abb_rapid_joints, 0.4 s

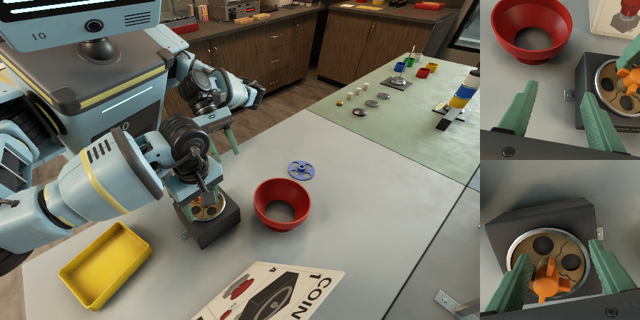R joints 121 29 -83 97 93 -98 -96, 514 -112 106, 0 0 -100, -26 -96 0, 61. L joints 93 26 -60 134 -143 99 59, 480 41 142, 69 -30 -66, -41 -91 -1, 47. Torso joints 376. Base. Camera 767 -310 550, -41 59 -69, 84 54 -3
T_ROB_R: MoveAbsJ [121.1,28.7,-82.7,97.1,92.7,-97.7,-95.9], vmax, fine, tool0;
T_ROB_R: g_MoveTo 61.5;
T_ROB_L: MoveAbsJ [93.5,26.3,-59.9,133.8,-142.9,99.2,59.3], vmax, fine, tool0;
T_ROB_L: g_MoveTo 47.5;
Set_torso [376.5];
Set_base [0.0,0.0,0.0];

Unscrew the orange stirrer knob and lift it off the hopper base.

T_ROB_R: MoveAbsJ [121.6,30.7,-83.1,108.0,94.3,-96.7,-86.9], vmax, fine, tool0;
T_ROB_R: g_MoveTo 61.7;
T_ROB_L: MoveAbsJ [93.3,26.2,-60.0,133.7,-143.1,99.1,59.3], vmax, fine, tool0;
Set_base [0.1,0.1,0.0];
